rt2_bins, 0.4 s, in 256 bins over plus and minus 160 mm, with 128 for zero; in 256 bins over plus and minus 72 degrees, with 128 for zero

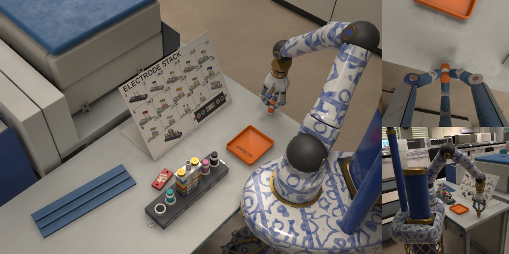R 41 -401 916, 0 0 -100, 47 -88 0, 16, tips 0 -17 146, 14 8 147, -13 7 147. Base. Camera 445 692 2111, -5 -64 -77, -100 8 0

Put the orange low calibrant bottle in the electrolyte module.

0 137 135 147 128 128 129 253 128 128 128 128 128 128 128 128 128 128 128 128
